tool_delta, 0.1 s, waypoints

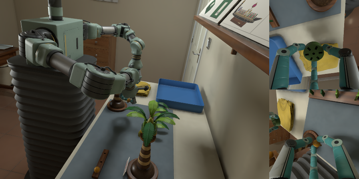R 22 521 959, 7 81 58, -39 56 -73, 19, tips 0 -14 145, 16 8 146, -18 9 146. L 46 508 1211, 0 100 -1, -99 0 -13, 54, tips 0 35 147, 32 -18 146, -30 -17 146. Base. Camera 648, 4 43 90, 100 -10 0

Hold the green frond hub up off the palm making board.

R481492484523493493486t500500500i496499498m505499498 L500500500500500500485t500496498i494503498m505502499 B500500500
